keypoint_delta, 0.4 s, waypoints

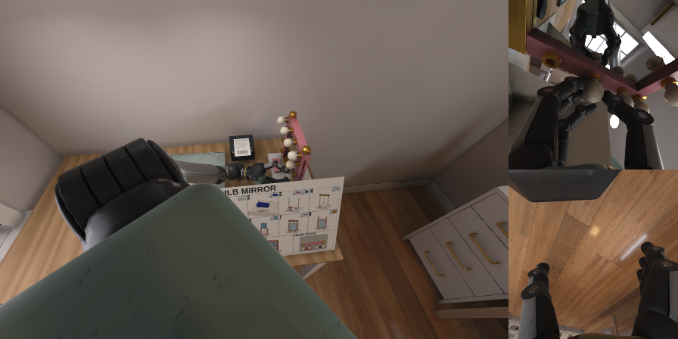R 263 1116 -312, 8 99 -9, 73 1 69, 126, tips 0 -79 143, 23 77 145, 0 78 144, -23 78 145. L 122 621 439, 94 -22 -25, -7 -87 48, 24, tips 0 21 145, 23 -13 147, 0 -21 146, -23 0 143. Base. Head 49 53. Camera 1527, 0 80 60, 100 0 0

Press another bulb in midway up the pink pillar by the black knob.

R500500500t500499499i500500500m500500500r500500500 L500501500500495503500504498t500503500i500497500m500498500r500498500 B500500500 E500500
